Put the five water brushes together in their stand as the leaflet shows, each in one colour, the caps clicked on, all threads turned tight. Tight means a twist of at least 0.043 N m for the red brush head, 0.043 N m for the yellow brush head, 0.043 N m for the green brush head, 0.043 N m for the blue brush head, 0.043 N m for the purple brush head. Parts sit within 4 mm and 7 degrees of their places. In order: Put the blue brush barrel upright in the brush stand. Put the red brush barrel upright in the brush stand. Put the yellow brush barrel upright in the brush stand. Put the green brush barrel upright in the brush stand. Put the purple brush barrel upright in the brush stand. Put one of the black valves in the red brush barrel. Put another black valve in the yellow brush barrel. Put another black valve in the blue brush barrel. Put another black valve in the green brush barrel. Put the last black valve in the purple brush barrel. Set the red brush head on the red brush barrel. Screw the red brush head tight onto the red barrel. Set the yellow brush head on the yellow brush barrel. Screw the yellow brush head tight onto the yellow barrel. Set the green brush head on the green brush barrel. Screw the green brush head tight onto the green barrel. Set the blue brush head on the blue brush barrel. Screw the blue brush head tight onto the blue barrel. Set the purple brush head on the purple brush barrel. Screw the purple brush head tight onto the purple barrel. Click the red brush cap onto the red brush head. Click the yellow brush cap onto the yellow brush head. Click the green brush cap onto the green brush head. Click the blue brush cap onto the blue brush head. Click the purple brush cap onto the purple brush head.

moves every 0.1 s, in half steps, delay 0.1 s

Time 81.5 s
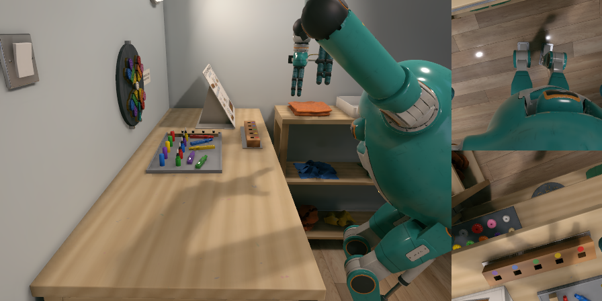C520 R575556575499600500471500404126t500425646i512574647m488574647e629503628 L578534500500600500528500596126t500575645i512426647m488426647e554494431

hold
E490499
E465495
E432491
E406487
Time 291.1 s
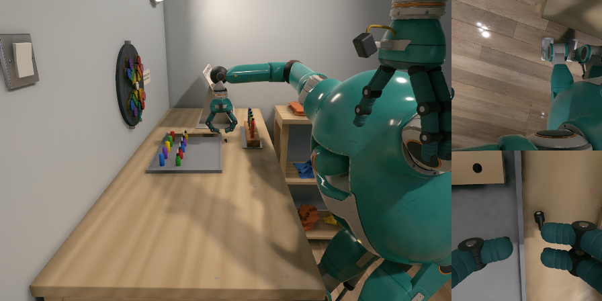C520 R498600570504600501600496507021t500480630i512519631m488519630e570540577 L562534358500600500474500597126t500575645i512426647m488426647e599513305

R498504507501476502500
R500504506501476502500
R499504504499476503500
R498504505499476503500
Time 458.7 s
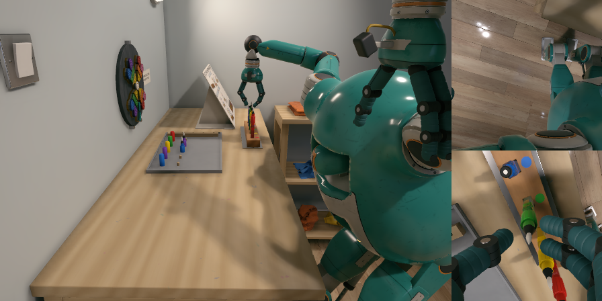C520 R528570585498600500594502467023t500479645i512519646m488520646e601531572 L562534358500600500474500597126t500575645i512426647m488426647e599513305

R471452478499450498500
R460474470499444498500
R456494465499444498500
R456504465499444498500
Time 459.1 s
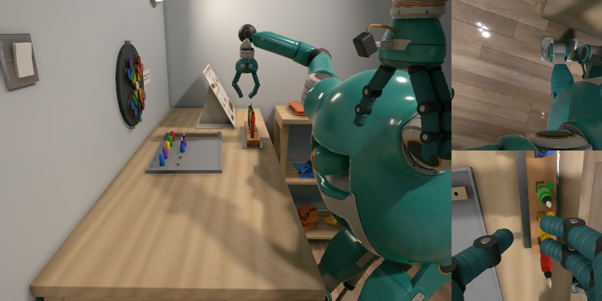C520 R521562579499600500600501503023t500479645i512519646m488520646e593528574 L562534358500600500474500597126t500575645i512426647m488426647e599513305

R459510468499444498500
R462514469500444500500
R462516469500444500500
R464516470500444500500
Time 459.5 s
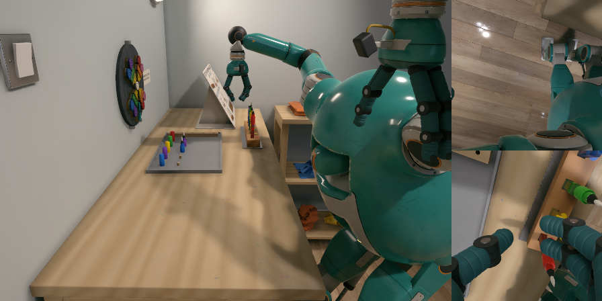C520 R513564572500600500590500544023t500479645i512519646m488520646e584529576 L562534358500600500475500597126t500575645i512426647m488426647e599513305

R465518472499444498500
R467518473500444500500
R467518473500444500500e470498500
R467518473500444500500e470494498
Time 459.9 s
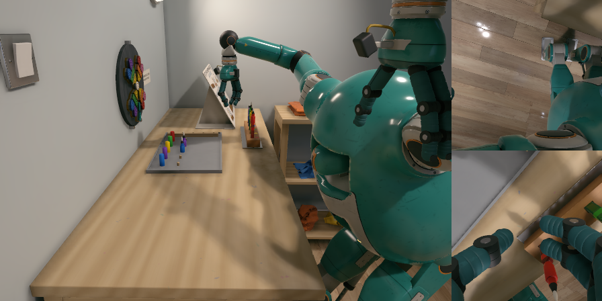C520 R505568566501600501564499577023t500479645i512519646m488520646e576530576 L562534358500600500475500597126t500575645i512426647m488426647e599513305

R469518473500444500500
R469518473500444500500
R470518475500444500500
R468518475500444500500
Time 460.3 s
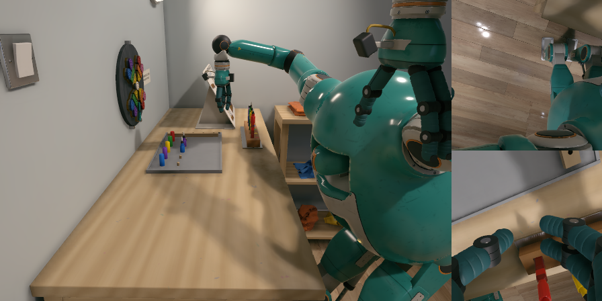C520 R498572560501600501527499596023t500479645i512519646m488520646e570530576 L562534358500600500474500597126t500575645i512426647m488426647e599513305

R468516475500444500500
R468516475500444500500
R470516475500444500500
R467516473500444500500e469490492
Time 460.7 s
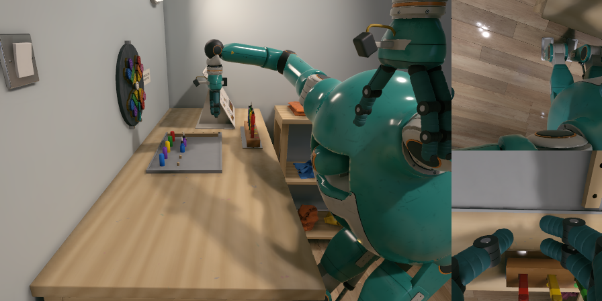C520 R491575555500600502485498599023t500479645i512519646m488520646e562530575 L562534358500600500474500597126t500575645i512426647m488426647e599513305

R465514472501444502500e467490490
R465514472501442502500e466504493
R465512474500442500500e463506492
R463512473500444500500
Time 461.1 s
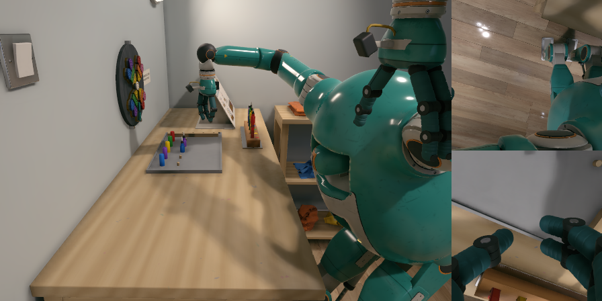C520 R484578549499600503445497584023t500479645i512519646m488520646e555529574 L562534358500600500475500597126t500575645i512426647m488426647e599513305

R460510472500444500500
R460510470501444502500
R460510470501444502500
R457510468501444502500
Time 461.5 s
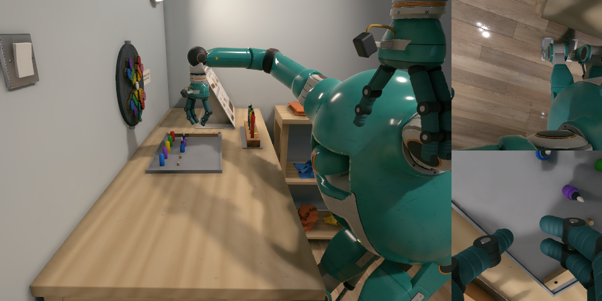C520 R475581543497600503416496554023t500479645i512519646m488520646e547528571 L562534358500600500474500597126t500575645i512426647m488426647e600513305

R453512468498444501500
R450514467498444501500
R458524470501448502500
R469538479501458502500
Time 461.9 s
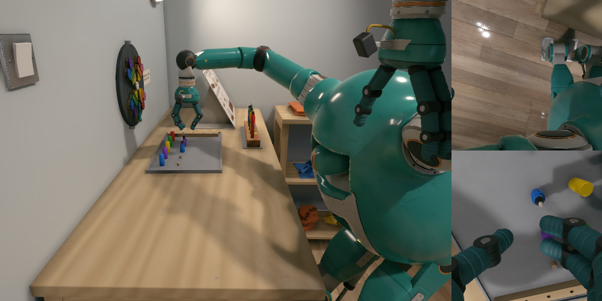C520 R465584536496600501401496515023t500479645i512519646m488520646e537526565 L562534358500600500474500597126t500575645i512426647m488426647e600513305

R483544487498474501500
R494538494498488501500
R500524500
R501510502
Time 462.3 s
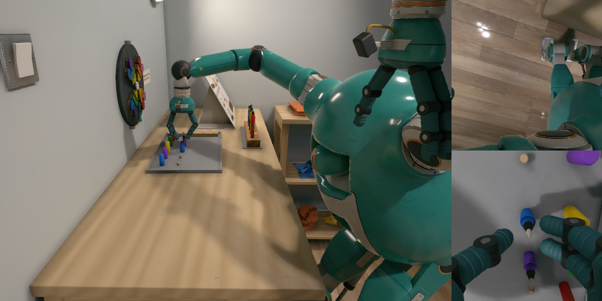C520 R462592534495600500400495498023t500479645i512519646m488520646e532525563 L562534358500600500475500597126t500575645i512426647m488426647e600513305

hold
R500500500
hold
Rt500497500i500503500m500503500
R502502499
R502506499i500503500
R500510500
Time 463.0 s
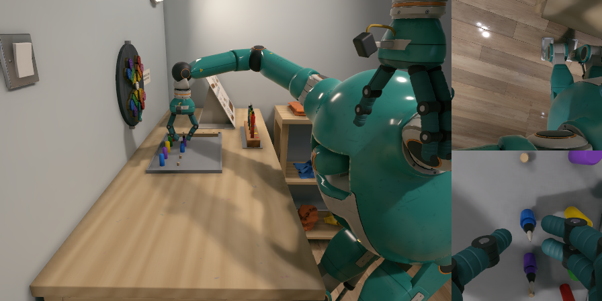C520 R462593534495600500400495498027t500477646i512521646m488521646e533526563 L562534358500600500474500597126t500575645i512426647m488426647e600513305

R500512500
R500512500
R500512500
R500512500
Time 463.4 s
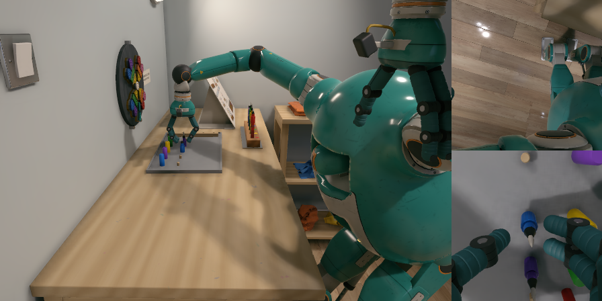C520 R462595534495600500400495498029t500477646i512523646m488522646e532526563 L562534358500600500474500597126t500575645i512426647m488426647e600513305

R502512499
R502512499
R500510500
R500510500
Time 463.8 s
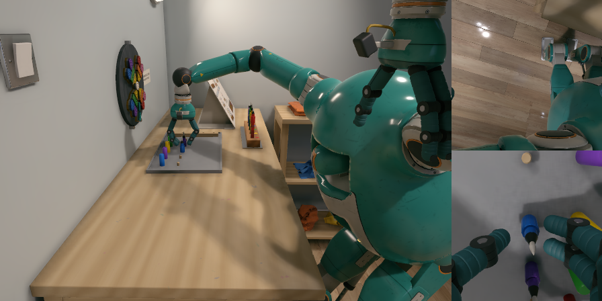C520 R462598534495600500400495498029t500477646i512523646m488522646e532526562 L562534358500600500474500597126t500575645i512426647m488426647e600513305

R500512500
R500512500
R498510501
R500506500
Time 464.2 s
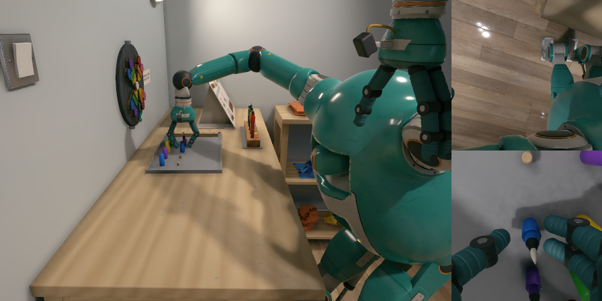C520 R462600534495600500400495498029t500477646i512523646m488522646e532526562 L562534358500600500474500597126t500575645i512426647m488426647e600513305

hold
hold
hold
Rt500505500i500496500m500495500
hold
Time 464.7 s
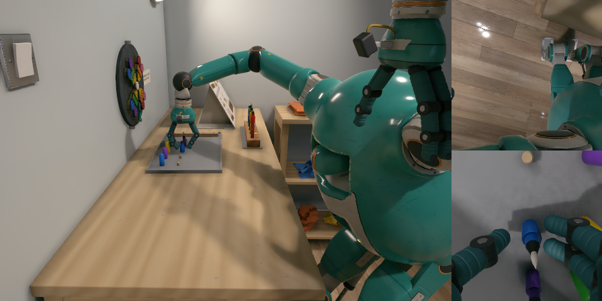C520 R462601534495600500400495498029t500477646i512523646m488522646e532526562 L562534358500600500474500597126t500575645i512426647m488426647e600513305

Rt500505500i500496500m500495500
Rt500505500i500496500m500495500
Rt500505500i500496500m500495500
Rt500505500i500496500m500495500
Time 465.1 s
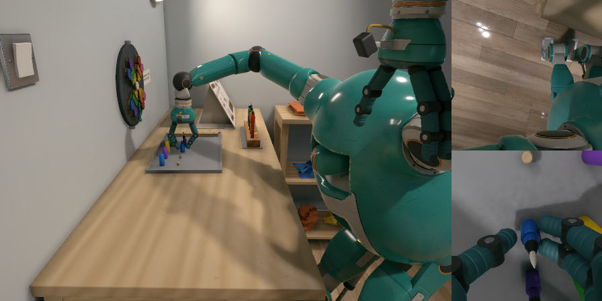C520 R462601534495600500400495498016t500484646i512518646m488516647e532526562 L562534358500600500474500597126t500575645i512426647m488426647e600513305

Rt500505500i500496500m500495500
Rt500501500i500496500m500500499
Ri500496500m500500499
Rt500499499i500495500
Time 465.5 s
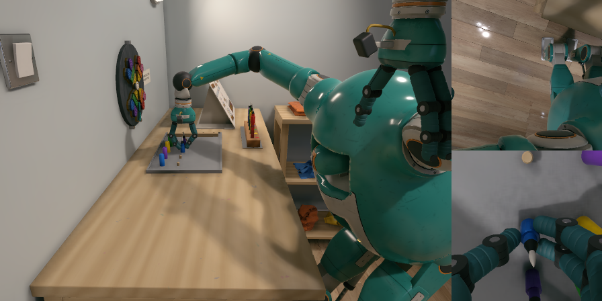C520 R462601534495600500400495498011t500486646i512513646m488514647e532526562 L562534358500600500474500597126t500575645i512426647m488426647e600513305

Rt500502499i500500499
Rt500507498i500498499m500496499
Rt500510496i500496498m500494498
Rt500510497i500494498m500493498
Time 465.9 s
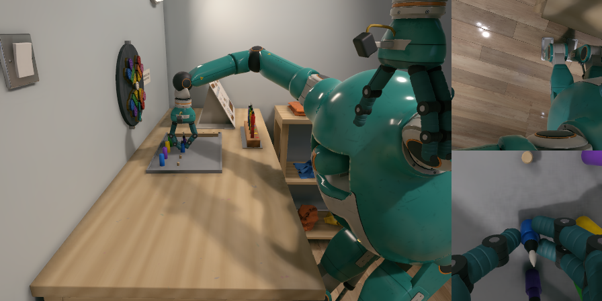C520 R462601534495600500400495498009t500488645i512512646m488514646e532526562 L562534358500600500474500597126t500575645i512426647m488426647e600513305

R500496500t500508497
R500484500m500492497
R500468500i500494498
R501454502
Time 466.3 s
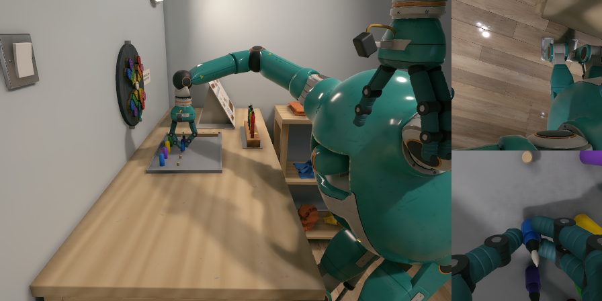C520 R462599534495600500400495498008t500489645i512512646m488514646e532526562 L562534358500600500474500597126t500575645i512426647m488426647e600513305

R510442509
R526436525
R544436542
R558442556i500493497m500492497
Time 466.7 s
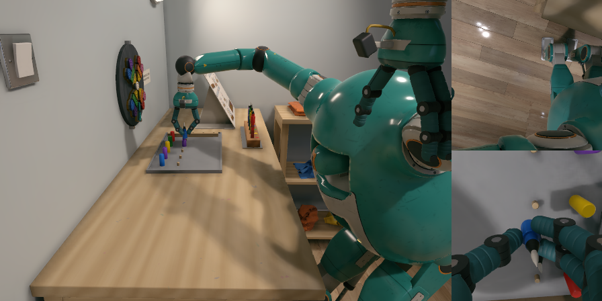C520 R466586537495600500400495498007t500489645i512512646m488514646e536526565 L562534358500600500474500597126t500575645i512426647m488426647e600513305

R567446563t500509496i500492497m500491497
R569450565502502499500t500510495m500490496e568522531
R569448563502506499500t500511495i500491497m500489496
R568444561501512497500
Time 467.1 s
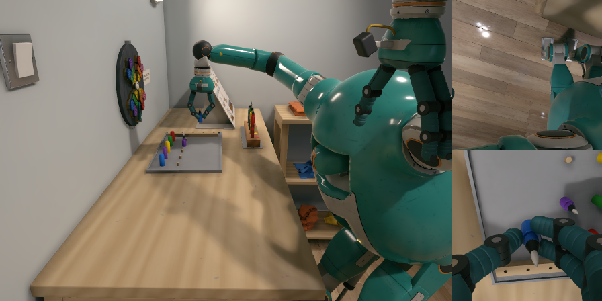C520 R480574551494600500400494499007t500489645i512511646m488514646e551532573 L562534358500600500474500597126t500575645i512426647m488426647e600513305

R567442559499516498500e551512514
R567440557499520498500e554496509
R567438557502522499500e557482505
R567442559502524499500e552484503
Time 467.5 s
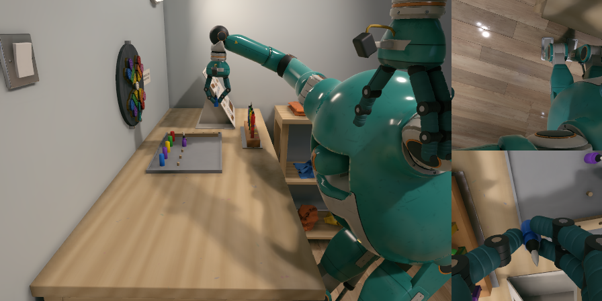C520 R495562563495600500401495512007t500489645i512511646m488514646e564534576 L562534358500600500474500597126t500575645i512426647m488426647e599513305

R569452563499524498500e556488502
R571468570499526498500e565486498
R572486572502524499500e571488496
R573504574502524499500t500507497i500495497m500492497e573502496
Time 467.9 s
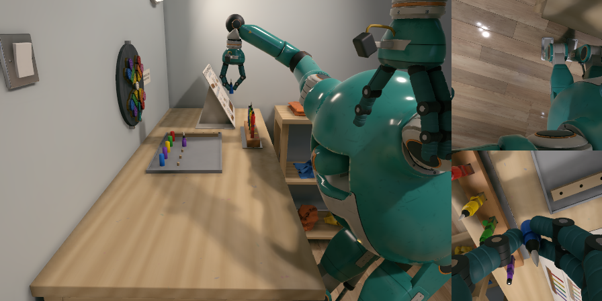C520 R511553578495600502405495530007t500489645i512511646m488514646e577531576 L562534358500600500474500597126t500575645i512426647m488426647e599513305

R568522573500522500500e566514496
R563538569500520500500i500495498
R552546556500518500500
R535548540502514499500
